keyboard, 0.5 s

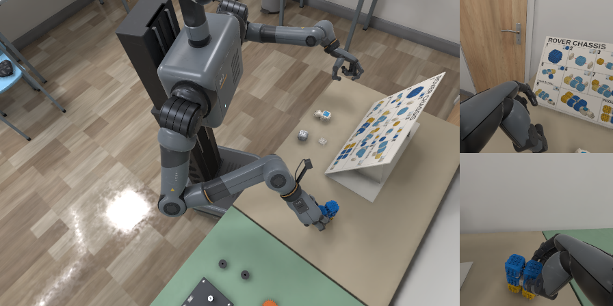R 192 894 275, 46 88 15, 33 -1 -94, 33, tips 17 20 124, 26 69 125, 6 70 125, -14 43 56. L 381 888 821, -4 74 -67, -100 1 7, 22, tips 17 -20 108, 26 -73 109, 6 -44 75, -13 -40 66. Base. Camera 1003, -9 86 50, 99 11 0

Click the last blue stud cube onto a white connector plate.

R> z11 thumb -1 -16 1 index 1 13 1 middle 0 11 1 ring 0 -1 2
